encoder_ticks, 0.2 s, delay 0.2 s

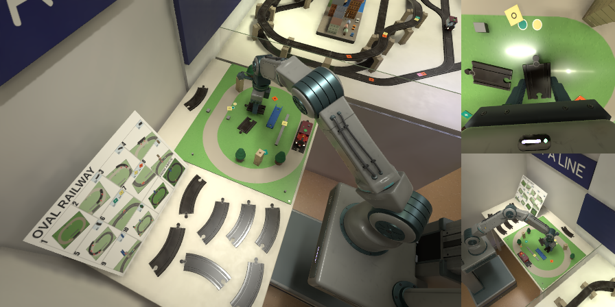R joints 18 56 -31 75 31 57 -61, 573 -361 832, 1 0 -100, 12 -99 0, 51. Torso joints 481. Base. Camera 398 340 1617, 20 -47 -86, -91 -42 2
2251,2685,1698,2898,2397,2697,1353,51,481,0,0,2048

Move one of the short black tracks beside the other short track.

2250,2699,1699,2895,2396,2685,1357,42,481,0,0,2048
